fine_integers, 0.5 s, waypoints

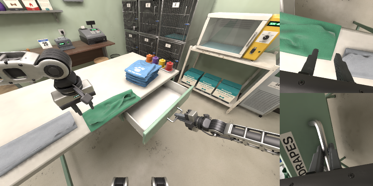R 459 -239 727, 65 54 -54, -39 -37 -84, 12. L 364 226 926, 7 6 -100, -66 75 0, 37. Base. Head 0 43. Camera 124 0 1242, 73 0 -68, 0 -100 0
45880,-23903,72698,-19945,8909,-5235,1176,36353,22597,92645,-10838,28492,506,3671,0,0,0,-12,7493

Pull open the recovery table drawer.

42494,-27140,72902,-19982,8834,-5271,30,36240,22558,92684,-10836,28479,503,3671,-5,8,-3,-2,7475
